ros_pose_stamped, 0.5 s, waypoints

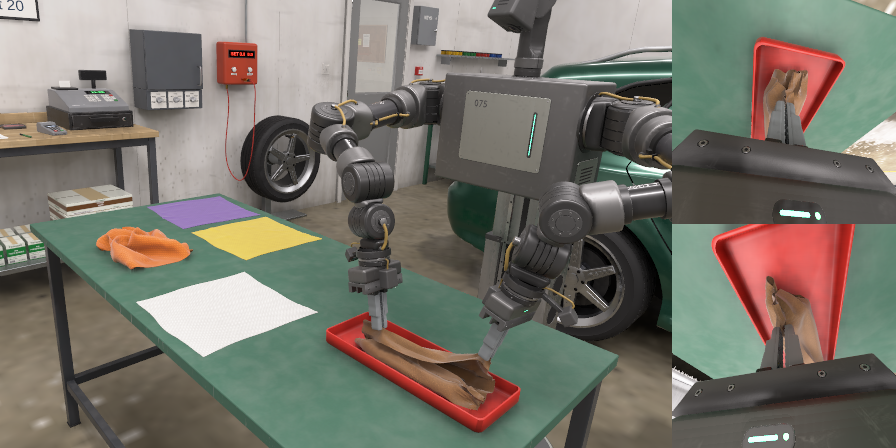R 550 19 874, 5 24 -97, -100 1 -5, 5. L 510 238 897, 13 -24 -96, 99 -1 14, 2. Base. Camera 1288 619 1389, -67 -67 -31, -72 69 5
right_pose: {position: {x: 0.5496, y: 0.0185, z: 0.8739}, orientation: {x: -0.699, y: 0.704, z: 0.070, w: 0.103}}
right_gripper: {position: 0.0053}
left_pose: {position: {x: 0.5095, y: 0.2377, z: 0.8969}, orientation: {x: 0.708, y: 0.692, z: -0.037, w: 0.135}}
left_gripper: {position: 0.0016}
base: {forward: 0.0000, left: 0.0000, turn_left: 0.000}

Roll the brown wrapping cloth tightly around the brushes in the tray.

right_pose: {position: {x: 0.5151, y: 0.0185, z: 0.8929}, orientation: {x: -0.701, y: 0.700, z: 0.046, w: 0.128}}
right_gripper: {position: 0.0071}
left_pose: {position: {x: 0.4869, y: 0.2379, z: 0.9004}, orientation: {x: 0.709, y: 0.688, z: -0.017, w: 0.154}}
left_gripper: {position: 0.0000}
